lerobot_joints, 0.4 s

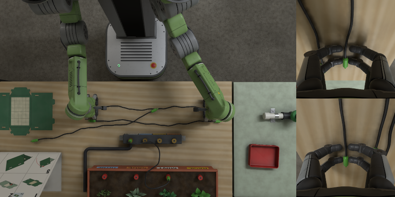R joints -5 -34 82 54 46 -129 51, 440 -169 -2, 0 0 -100, 100 -1 0, 11, tips 18 -15 131, 18 13 130, -18 14 131, -18 -14 131. L joints 28 -15 67 53 49 -133 20, 447 396 -2, 0 0 -100, -100 1 0, 13, tips 18 15 130, 18 -14 130, -18 -14 131, -18 14 131. Torso joints 678. Base. Camera 420 132 1183, -2 -2 -100, 0 100 -2
{"right_j1.pos": -4.5, "right_j2.pos": -34.2, "right_j3.pos": 82.5, "right_j4.pos": 54.1, "right_j5.pos": 46.0, "right_j6.pos": -128.5, "right_j7.pos": 51.2, "right_grip.pos": 9, "right_thumb_x.pos": 18.1, "right_thumb_y.pos": -14.6, "right_thumb_z.pos": 130.7, "right_index_x.pos": 18.4, "right_index_y.pos": 12.9, "right_index_z.pos": 130.5, "right_middle_x.pos": -18.4, "right_middle_y.pos": 13.6, "right_middle_z.pos": 130.9, "right_ring_x.pos": -18.4, "right_ring_y.pos": -13.6, "right_ring_z.pos": 131.1, "left_j1.pos": 28.4, "left_j2.pos": -14.9, "left_j3.pos": 66.8, "left_j4.pos": 53.1, "left_j5.pos": 48.6, "left_j6.pos": -132.6, "left_j7.pos": 19.9, "left_grip.pos": 10, "left_thumb_x.pos": 18.4, "left_thumb_y.pos": 14.8, "left_thumb_z.pos": 130.5, "left_index_x.pos": 18.4, "left_index_y.pos": -14.1, "left_index_z.pos": 130.1, "left_middle_x.pos": -18.4, "left_middle_y.pos": -13.5, "left_middle_z.pos": 130.8, "left_ring_x.pos": -18.4, "left_ring_y.pos": 13.6, "left_ring_z.pos": 130.8, "t1.pos": 677.5, "forward.pos": 0.0, "left.pos": 0.0, "turn_left.pos": 0.0}

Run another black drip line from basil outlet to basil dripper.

{"right_j1.pos": -4.4, "right_j2.pos": -34.1, "right_j3.pos": 82.3, "right_j4.pos": 54.0, "right_j5.pos": 45.9, "right_j6.pos": -128.4, "right_j7.pos": 51.0, "right_grip.pos": 0, "right_thumb_x.pos": 18.1, "right_thumb_y.pos": -8.2, "right_thumb_z.pos": 130.7, "right_index_x.pos": 18.4, "right_index_y.pos": 5.2, "right_index_z.pos": 130.5, "right_middle_x.pos": -18.4, "right_middle_y.pos": 14.6, "right_middle_z.pos": 130.4, "right_ring_x.pos": -18.4, "right_ring_y.pos": -13.6, "right_ring_z.pos": 130.1, "left_j1.pos": 28.3, "left_j2.pos": -14.8, "left_j3.pos": 66.7, "left_j4.pos": 53.0, "left_j5.pos": 48.6, "left_j6.pos": -132.6, "left_j7.pos": 19.9, "left_grip.pos": 1, "left_thumb_x.pos": 18.4, "left_thumb_y.pos": 8.5, "left_thumb_z.pos": 130.5, "left_index_x.pos": 18.4, "left_index_y.pos": -7.9, "left_index_z.pos": 130.2, "left_middle_x.pos": -18.4, "left_middle_y.pos": -14.7, "left_middle_z.pos": 130.7, "left_ring_x.pos": -18.4, "left_ring_y.pos": 14.8, "left_ring_z.pos": 130.7, "t1.pos": 677.3, "forward.pos": -0.2, "left.pos": 0.0, "turn_left.pos": 0.0}
